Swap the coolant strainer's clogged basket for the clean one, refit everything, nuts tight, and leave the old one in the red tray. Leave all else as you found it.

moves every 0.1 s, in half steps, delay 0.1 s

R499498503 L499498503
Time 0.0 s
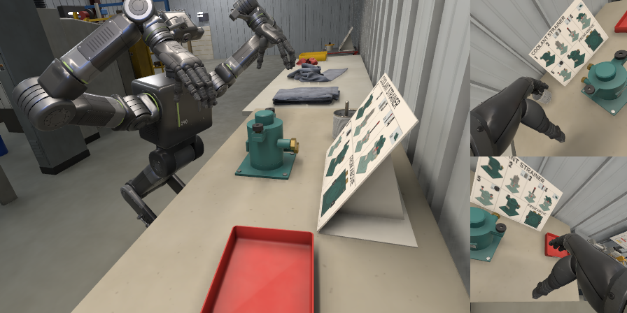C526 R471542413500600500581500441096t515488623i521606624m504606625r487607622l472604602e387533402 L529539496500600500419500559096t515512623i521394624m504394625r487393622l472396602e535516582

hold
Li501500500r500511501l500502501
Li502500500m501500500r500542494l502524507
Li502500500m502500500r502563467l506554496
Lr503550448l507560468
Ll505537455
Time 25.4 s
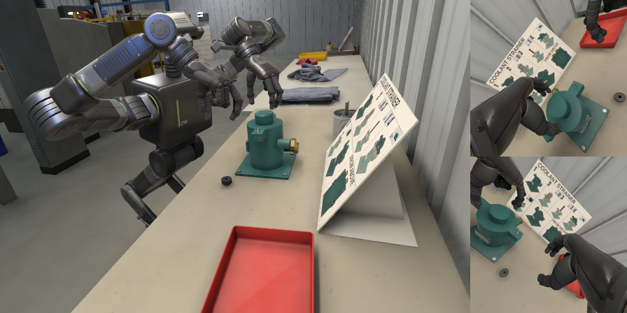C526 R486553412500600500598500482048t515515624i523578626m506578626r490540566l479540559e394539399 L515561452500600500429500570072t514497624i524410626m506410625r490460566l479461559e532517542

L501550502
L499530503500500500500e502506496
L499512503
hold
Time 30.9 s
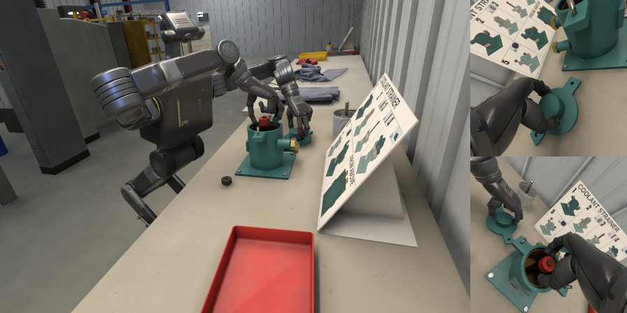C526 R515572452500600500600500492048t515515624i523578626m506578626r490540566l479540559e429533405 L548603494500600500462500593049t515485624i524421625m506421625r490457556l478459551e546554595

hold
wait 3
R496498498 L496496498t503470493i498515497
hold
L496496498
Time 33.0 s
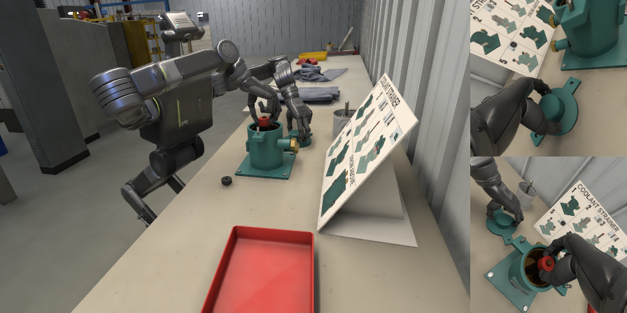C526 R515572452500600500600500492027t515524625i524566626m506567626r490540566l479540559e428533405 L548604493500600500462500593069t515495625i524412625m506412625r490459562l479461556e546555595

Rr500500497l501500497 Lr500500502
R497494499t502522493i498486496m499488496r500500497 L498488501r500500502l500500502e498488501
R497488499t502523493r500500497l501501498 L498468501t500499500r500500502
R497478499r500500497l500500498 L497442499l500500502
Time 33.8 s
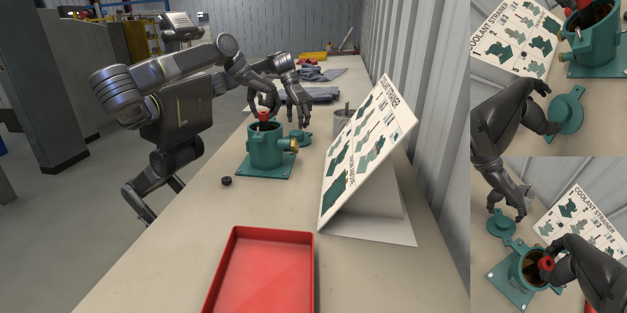C526 R515564452500600500600500492025t515525624i524565626m506566625r490540559l479540553e428529407 L547586493500600500463500593068t515495624i524411625m506411625r490459566l478461560e545547594

R497398499 L488394496500508500500e494454483
R497396499r500501499l500501499 L490394495500508500500e494456483
R498400501 L491398497500506500500
R498408501 L491410497500504500500
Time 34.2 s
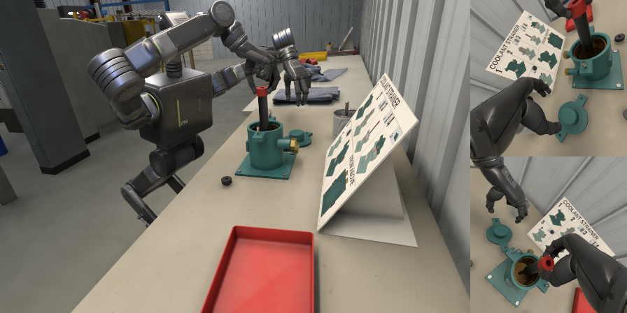C526 R515543452500600500600500492025t515525624i524565626m506566625r490541557l478541551e430521412 L546565492500600500468500595068t515495624i524411625m506411625r490459566l478461560e544538590

R497428502r499502499 L492432498500504500500
R496454500e501478516 L494460499
R497478499 L497480499
hold
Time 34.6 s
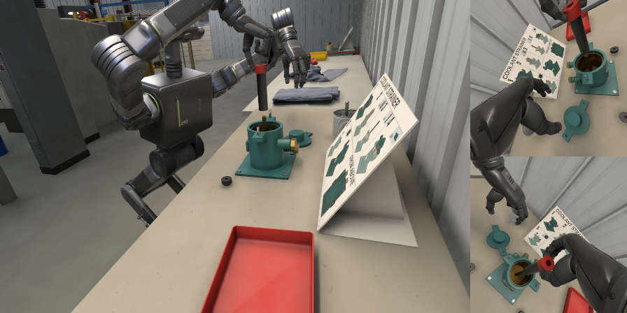C526 R515531452500600500600500493025t515525624i524565626m506566625r490543556l478542551e430516415 L545553492500600500470500596068t515495624i524411625m506411625r490459566l478461560e543534588

hold
R490498480 L484502482t500498500i499503500m500503500
R481500455499502498500 L469504463502502499500t500492500i499509500m500508500
R469504422500504500500 L450508437502504499500t500488500i500512500m500512500e501476447
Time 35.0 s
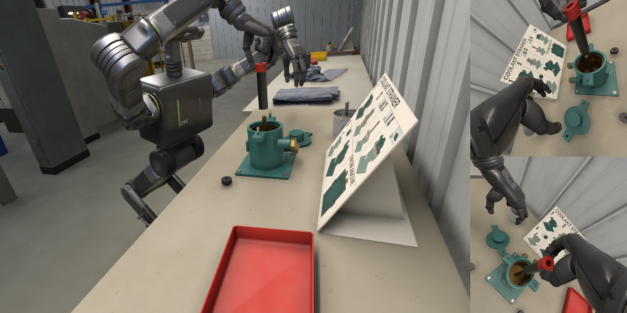C526 R514531450500600500600500492025t515526624i524565626m506566626r490543556l478542551e428517413 L543553490499600500470500596065t515494624i524413625m506413625r490459566l478461560e544533584

R462510401500504500500 L436512420t500489500i500512500m500512500
R460522395500504500500 L431514411499504498500t500490500i500512500m500512500
R463536402500504500500 L431514411t500490500i500505500m500505500
R470560417500504500500e447548465 L430512410498504501500i500505500m500505500
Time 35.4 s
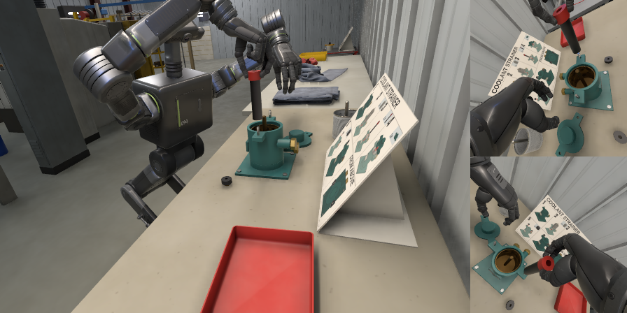C526 R508535430500600500599500489025t515525624i524565626m506566626r490543556l478542551e418526405 L531556474500600500473500596036t515480625i524429625m506428625r490459566l478461560e543528568

R475580433e449552469 L432514413498504501500t500497500i500503500m500504500e484480408
R480596446498502501500e453556471 L438518423500504500500t500498499i500502499m500502499e480482418
R481598453e458556475 L449520435t501488497i499506499m500506498r500500498l501500498
R482598457500502500500e458554479 L467538460497502499500t500496499i500502500m500502499r500501500l501500500
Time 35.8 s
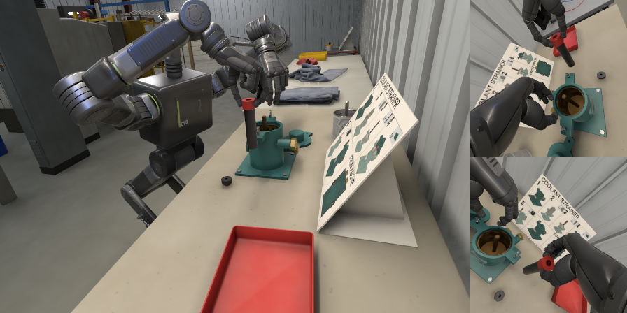C526 R503553416500600500599500488025t515525624i524565626m506566626r490543556l478542551e408537399 L518559456500600501476499597027t515474624i524432625m506432625r490459566l478461560e539524551

R484594460500502500500e463552483 L483554480t500490498i500505499m500505499r500500499l500499498
R488574470500502500500e469540489 L493552497t499506502i501498501m500498502r500500501l500500501
R491552479 L498540504
R495524492 L500520504m500497501
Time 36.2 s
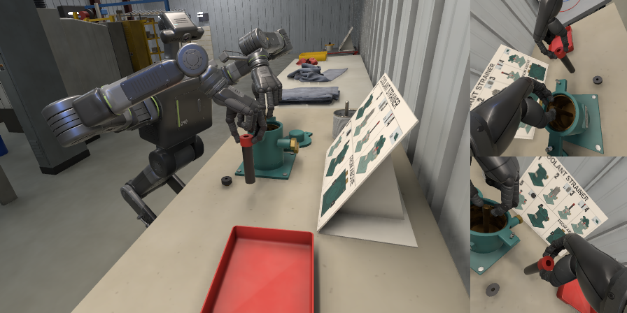C526 R500572408500600500599500486025t515525624i524565626m506566626r490543556l478542551e401545397 L515569451500600500476500597019t515469624i524435625m506435625r490460565l479461559e541528548

R497504499 Lt500503500
Li500499500
Rt504532488
hold
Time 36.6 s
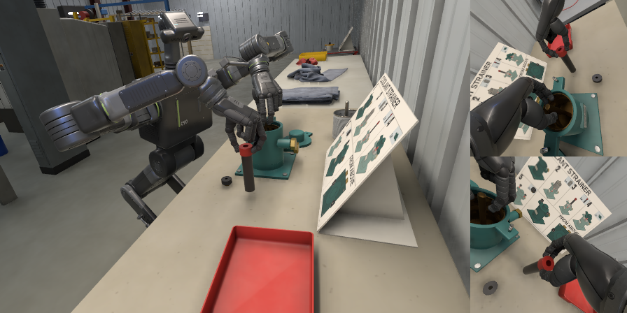C526 R499574407500600500599500486025t515525624i524565626m506566626r490543556l478542551e401546397 L515571451500600500476500597026t515474624i524433626m506433625r490460566l479461560e541528548

hold
hold
R502494506 L502498506
hold
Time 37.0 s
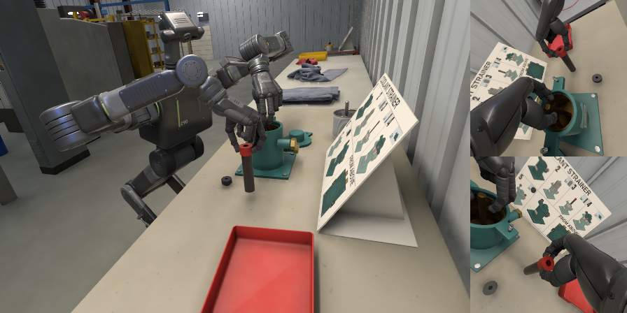C526 R500574407500600500599500486025t515526624i524565626m506566626r490543556l478542551e401546397 L515571451500600500476500597026t515474624i524433626m506433625r490460566l479461560e541528548

hold
L498496504
hold
hold
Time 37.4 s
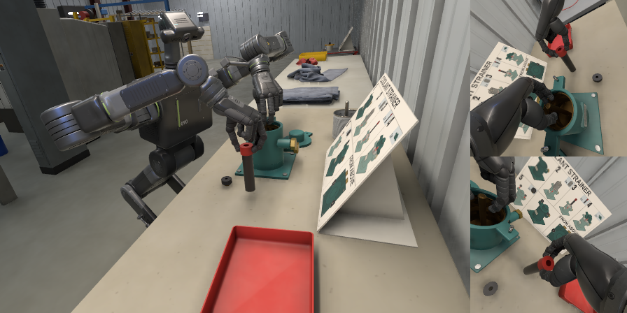C526 R500574407500600500599500486025t515526624i524565626m506566626r490543556l478542551e401546397 L515571452500600500476500597026t515474624i524433626m506433625r490460566l479461560e541528549

Lt500495500i500506500m500505500
hold
Lt500495500i500506500m500505500
Lt500496500i500506500m500505500
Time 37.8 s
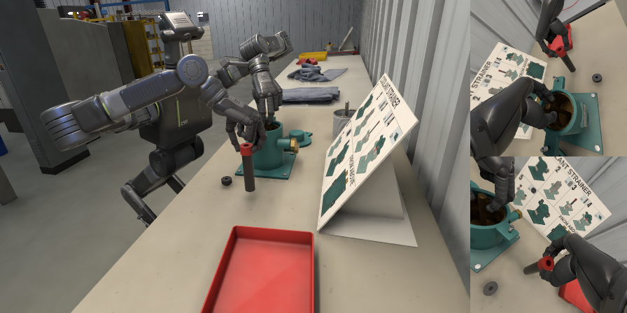C526 R500574407500600500599500486025t515526624i524565626m506566626r490543556l478542551e401546397 L515571452500600500476500597017t515470624i524438626m506437625r490460566l479461560e541528549

Lt500496500i500506500m500505500
Lt500496500i500507500m500505500
Lt500496500i500507500m500505500
Lt499500500m500505500
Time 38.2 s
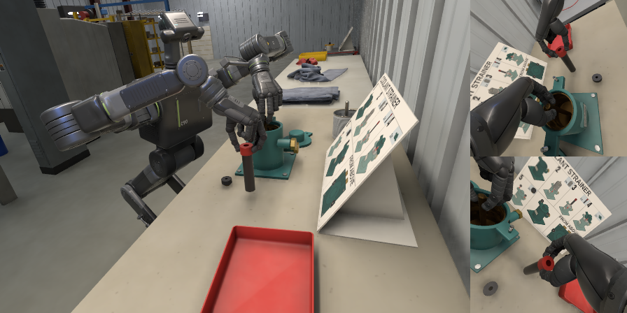C526 R500574407500600500599500486025t515526624i524565626m506566626r490543556l478542551e401546397 L515571452500600500476500597007t515466624i524445626m506443626r490460566l479461560e541528549

Lt500495498i499504498m500502498
Lt501488496i498505497m500505497r500500498l500500498
Lt502481493i497507496m500507495r500500497l501500497
L500498504500500500500t501488496i498504498m500505497
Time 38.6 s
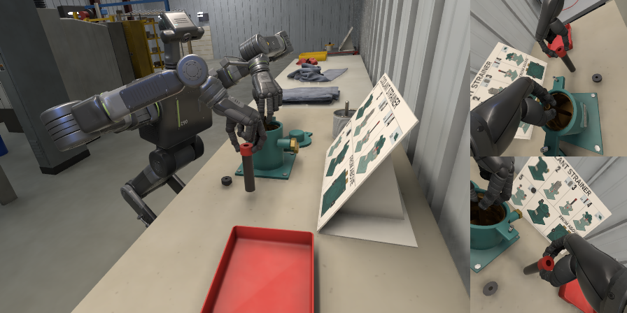C526 R500574407500600500599500486025t515526624i524565626m506566626r490543556l478542551e401546397 L515571452500600500476500597004t515465624i524448625m506444625r490460565l479461559e541528548

L499492503r500500497l501499497
L499482503t501490497r500500497
L499464503l500500498
L499440503t501489496i499506497m500507497r500500497l500500498
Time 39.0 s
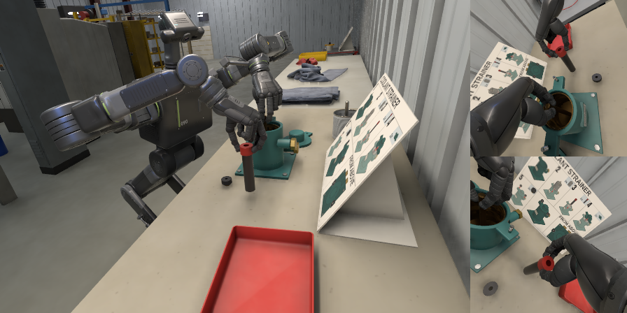C526 R500574407500600500599500486025t515526624i524565626m506566626r490543556l478542551e401546397 L515570452500600500476500597004t515464624i524447625m506443625r491460561l479460555e541528548

L499416503t501487495i499507497l500500498
L499400503t502485495i498507497m499508496r500499497l500499498
L498396504m499509496l500499498e474460493
L498400504e472460494
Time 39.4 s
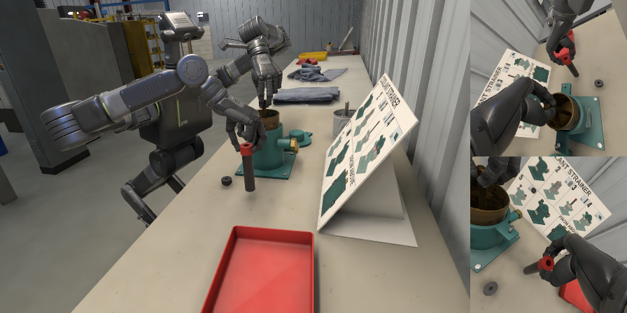C526 R500574407500600500599500486025t515526624i524565626m506566626r490543556l478542551e401546397 L515553452500600500476500597003t515463623i524448625m506443625r491459558l479460553e537521548

L508414502t501486495r499499499l500499499e476470489
L527436497500496500500e485484488
L551462494500492500500e493496490
L573484488500488500500m500510495r500498499e500506488
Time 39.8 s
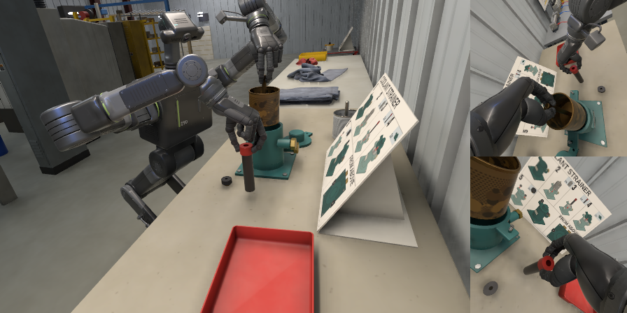C526 R500574407500600500599500486025t515526624i524565626m506566626r490543556l478542551e401546397 L518538451500600500475500597002t515463624i523447625m506443625r490458557l478459551e533517546

L588500486500484500500e505514485
L596504483500484500500e504516483
Rt505531488 L593506485499484498500e502514482
L582512487499486498500e503516479
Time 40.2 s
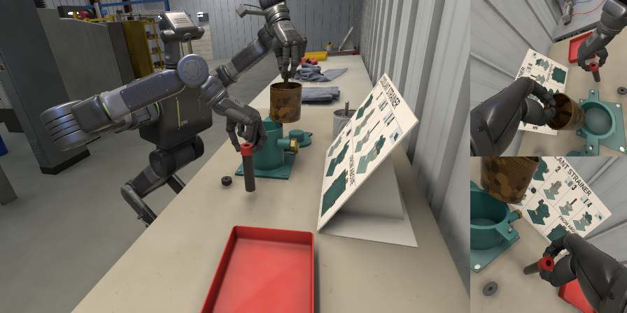C526 R500574407500600500599500486025t515526624i524565626m506566626r490543556l478542551e401546397 L537539447499600500465499594003t515463624i523448625m506443625r490457556l478459551e534520543

L561518491499490498500e505516485
L536528496499494498500
L514526500
L502514503
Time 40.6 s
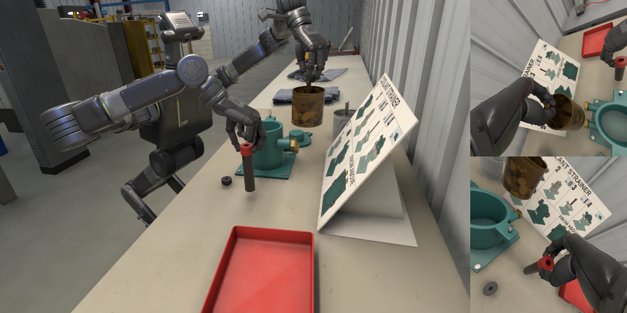C526 R500574407500600500599500486025t517526624i524565626m506566626r490543556l478542551e401546397 L548544445500600500459500591003t515463624i523448625m506443625r490457556l478459551e536523542

hold
hold
hold
hold
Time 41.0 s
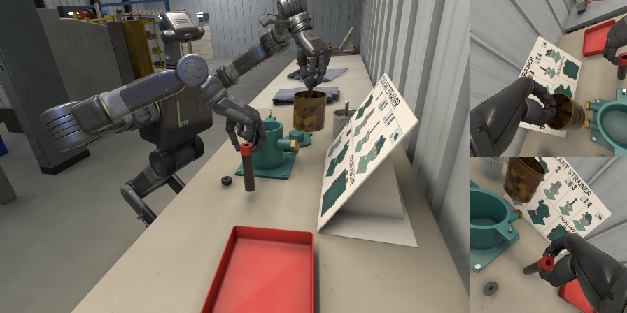C526 R500574407500600500599500486025t517526624i524565626m506566625r490543556l478542551e401546397 L548546445500600500459500591003t515463624i523448625m506443625r490457556l478459551e536523542

Rt502531488i497481493 Li499506498 B501496499
B503488498
B505479496
B506470494
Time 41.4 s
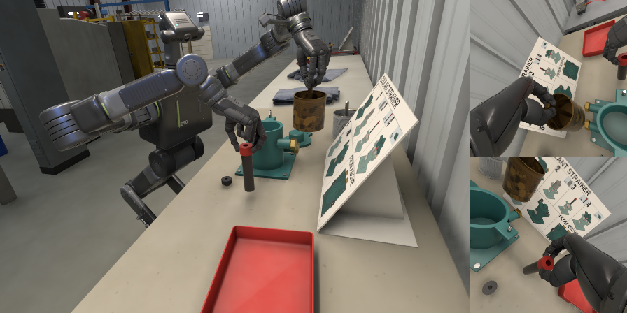C526 R499573405500600500599500486025t516526624i524565626m506566626r490543556l478542551e399546393 L547545443500600499459501591002t515463624i524448625m506443625r490457556l478459551e534523537

B508462492
B510455491
B511450489
B512444488
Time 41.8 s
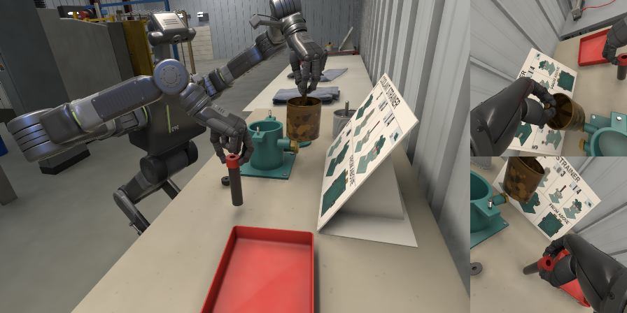C526 R488574386500600500599500484025t516526624i524565626m506566626r490543556l478542551e387546376 L537546423500600500461500592002t515463624i524448625m506443625r490457556l478459551e527523517

B513440488
Li498505498m499511494 B513438488
B513437487
B513438487
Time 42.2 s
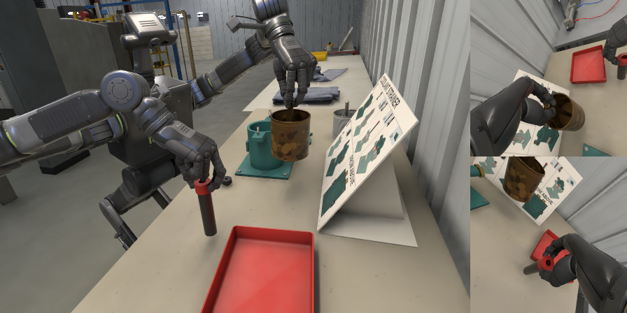C526 R472574360500600500598500480025t516526624i524565626m506566626r490543556l478542551e370546353 L522546394500600500465500594002t515463624i524448625m506444625r490457556l478459551e515523488

B513439487
B512443488
B512446489
R500494504t502531488 B510453490
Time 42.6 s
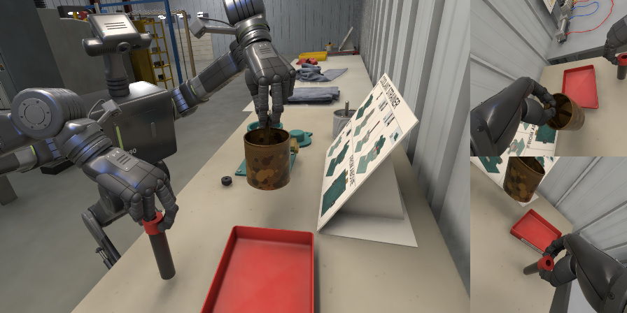C526 R454574334500600501597500476025t516526624i524565626m506566626r490543556l478542551e353546332 L506546367500600500468500595002t515463624i524448625m506444625r490457556l478459551e503523462

B509459492
B507466493
B506475495
B504483496
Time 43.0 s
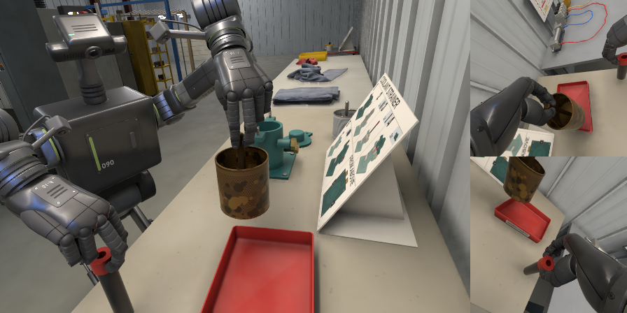C526 R443574318500600501597500474025t515526624i524565626m506566626r490543556l478542551e343546319 L495546349500600500471500596002t515463624i524448625m506444625r490457556l478459551e496523446

B502492498
hold
hold
hold
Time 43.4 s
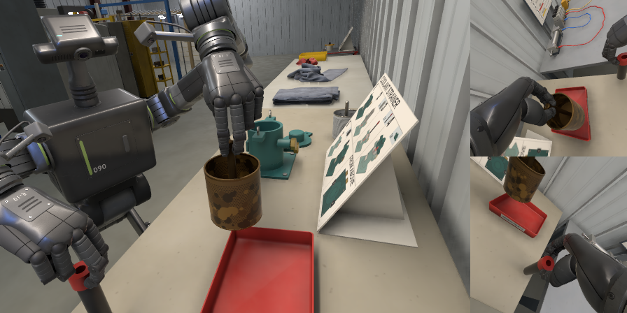C526 R441574315500600500596500473025t515526624i524565626m506566626r490543556l478542551e342546317 L493545346500600500471500596002t515463624i524448625m506444625r490457556l478459551e495523444

hold
hold
Lt500486495i499504499
hold
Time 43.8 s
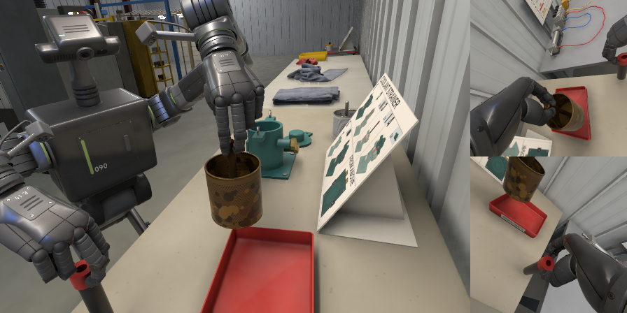C526 R440574315500600501596500473025t515526624i524565626m506566626r490543556l478542551e341546318 L493546346500600500471500596002t515463624i524448625m506444625r490457556l478459551e494523444

hold
L508512502500498500500
L519534497500496500500
R498496501 L532560494500494500500
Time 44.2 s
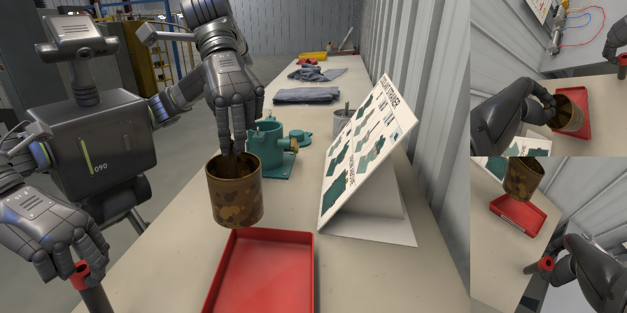C526 R441574315500600500596500473025t515526624i524565626m506566626r490543556l478542551e341546318 L494548346500600500470500596002t515463624i524447626m506444625r490457556l478459551e495525444

L540570491500492500500
L536562493500492500500
L524542496
L510520501498498501500
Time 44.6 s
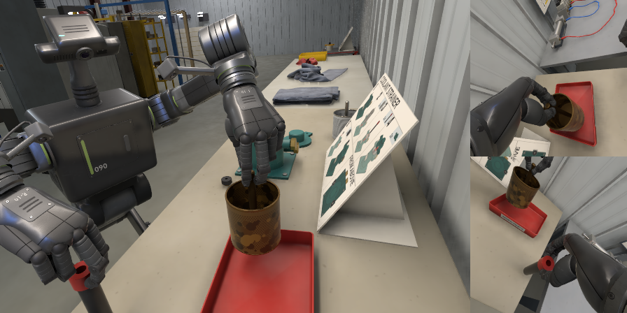C526 R441574315500600500596500473025t515526624i524565626m506566626r490543556l478542551e341546318 L502561343500600500466500594003t515463624i524447626m506444625r490457556l478459551e499532443

Le499498498
hold
hold
hold
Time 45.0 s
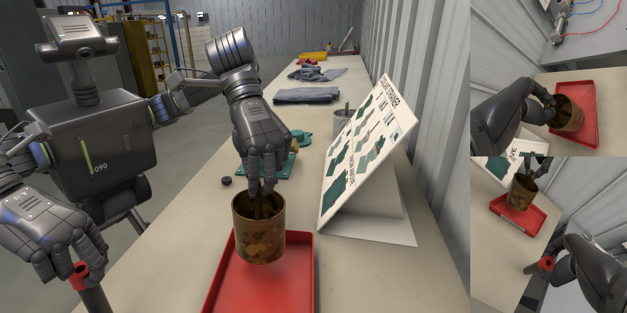C526 R440574315500600500596500473025t515526624i524565626m506566626r490543556l478542551e341546318 L502563343500600500465500594002t515463624i524447626m506444625r490457556l478459551e499532444

L500516504
L500538504
L500554504
R500494504 L500554504
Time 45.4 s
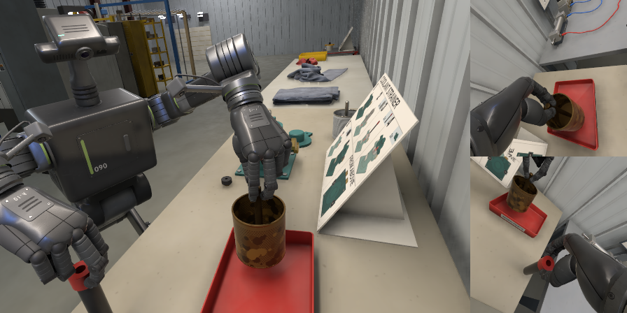C526 R440574315500600500596500473025t515526624i524565626m506566626r490543556l478542551e341546318 L503569343500600500465500594002t515463624i524447626m506444625r490457556l478459551e501535444

L498542504
L498526504
L498510504
L500502504
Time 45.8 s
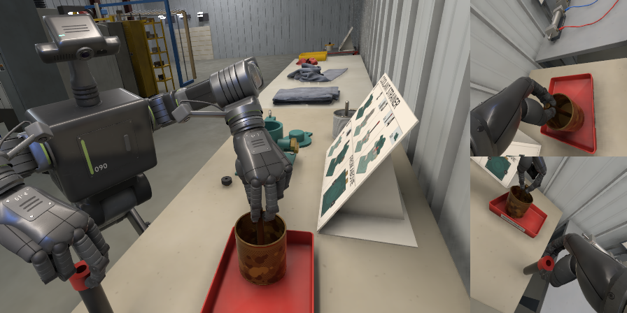C526 R441574315500600500596500473025t515526624i524565626m506566626r490543556l478542551e341546318 L502577343500600500465500594002t515463624i524447626m506444625r490457556l478459551e502538445

hold
hold
hold
L499500503t499493498i500502499m500506497
Lt500499500i500499500m500500501
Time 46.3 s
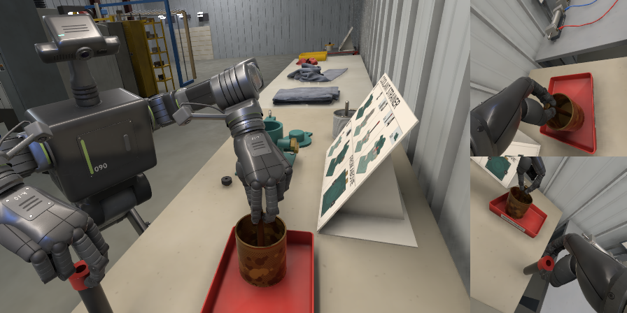C526 R440574315500600500596500473025t515526624i524565626m506566626r490543556l478542551e341546318 L503577343500600500465500594002t515463624i524448626m506444625r490457556l478459551e502538445

L499498503t500501500m500499500
Lt500501500i500498501m500498500
Lt500501499i500498500m500497499
Lt500501500i500497500m500497500
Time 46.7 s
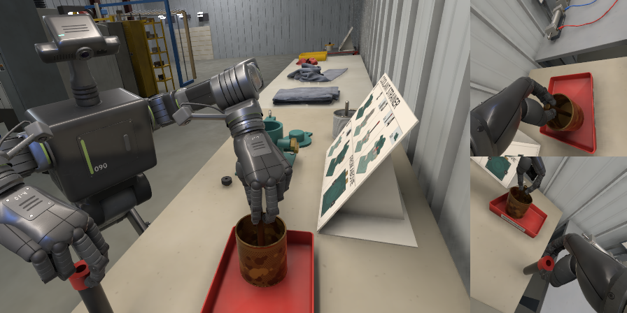C526 R440574315500600500596500473025t515526624i524565626m506566626r490543556l478542551e341546318 L502578343500600500465500594008t515467624i524446626m506442625r490457556l478459551e502538445

Lt501508499i500488499m500492500r500502504l500501502
Lt501513500i500485500m500489501r500501503l500502505
Lm500491500r500502507
Lt500504500r500500504
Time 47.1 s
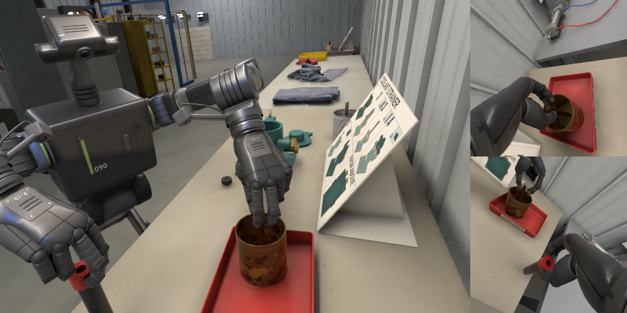C526 R440574315500600500596500473025t515526624i524565626m506566626r490543556l478542551e341546318 L502578343500600500465500594029t516477624i524433625m506432626r490458559l478460555e502538445

Lt499499500r500500504l501500502
Lr500500502
Lt500498500r500500502l500500502
Ll500500502
Lr500501501
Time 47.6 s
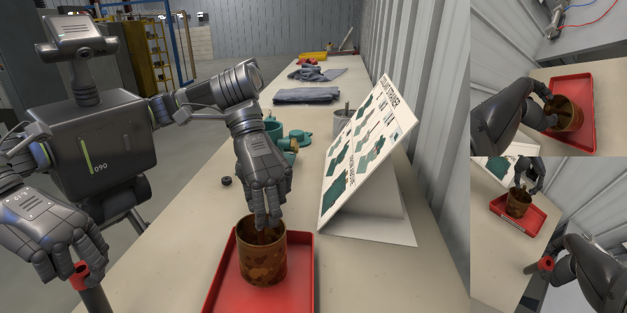C526 R440574315500600500596500473025t515526624i524565626m506566626r490543556l478542551e341546318 L502578343500600500465500594032t515477624i524430626m506430625r490460565l478461559e502538445

Lr500501501
L499496503
hold
L499484503
L500466504
L504446509499498498500e489472502
L513436520500496500500
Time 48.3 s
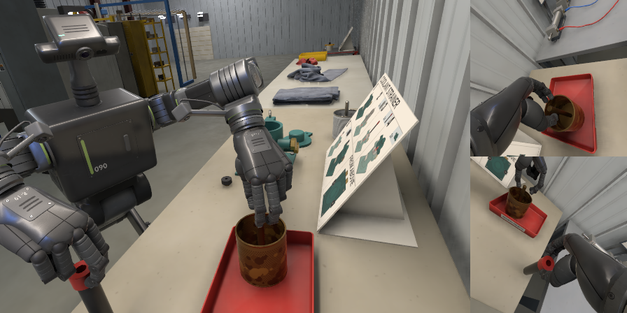C526 R440574315500600500596500473025t515526624i524565626m506566626r490543556l478542551e341546318 L503573343500600500465500594032t515477624i524430626m506429625r490460566l478461559e501536445

L530438535500492500500
L550452556500486500500
L564462570500482500500
L570466579500480500500e515488560
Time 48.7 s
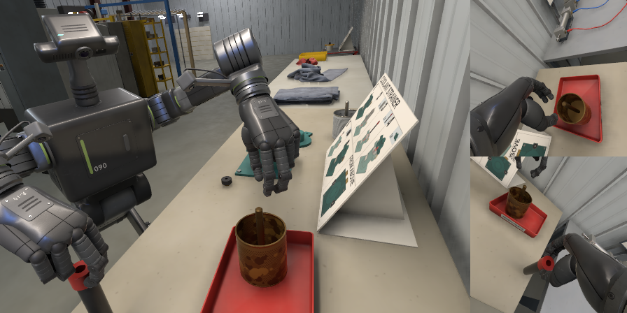C526 R440574315500600500596500473025t515526624i524565626m506566626r490543556l478542551e341546318 L510562351500600500458500591032t515477624i524430626m506429625r490460566l478461559e503532453

L575464583500478500500e513490561
L573464584500480500500e511492557
L575464583500480500500e509494554
L575464583500478500500e505492549
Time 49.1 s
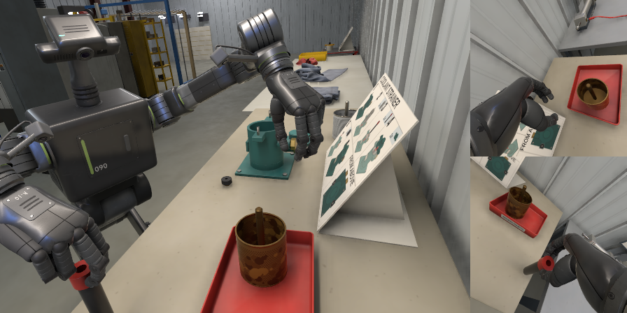C526 R440574315500600500596500473025t515526624i524565626m506566626r490543556l478542551e341546318 L525556368500600499446500584032t515477624i524430626m506429625r490460566l478461559e505530466

L574466581502478499500
L574466581502480499500
L563468569500482500500
L547476555500486500500
